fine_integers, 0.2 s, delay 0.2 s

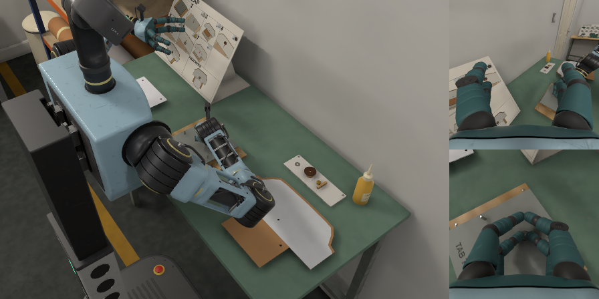R 410 124 897, 36 61 -71, 86 -50 0, 0, tips 19 -6 131, 19 7 131, -19 11 130, -19 -7 130. L 444 358 1139, 60 -79 -7, -80 -60 -4, 112, tips 19 66 131, 19 -66 131, -19 -66 131, -19 66 131. Base. Camera -197 -825 2004, 40 56 -73, 81 -58 0
41008,12352,89651,-22486,-12955,-9344,0,1856,-609,13073,1857,697,13068,-1857,1100,12997,-1857,-712,12999,44399,35833,113943,17289,-8980,16423,11170,1857,6611,13104,1857,-6615,13100,-1857,-6615,13100,-1857,6615,13101,0,0,0

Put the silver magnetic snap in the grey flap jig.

40988,12281,89582,-22488,-12954,-9345,1083,1856,-1480,13160,1857,1502,13131,-1857,1398,13098,-1857,-1344,13094,44407,35840,113932,17287,-8991,16432,11170,1857,6612,13103,1857,-6616,13100,-1857,-6616,13100,-1857,6616,13100,1,0,-2
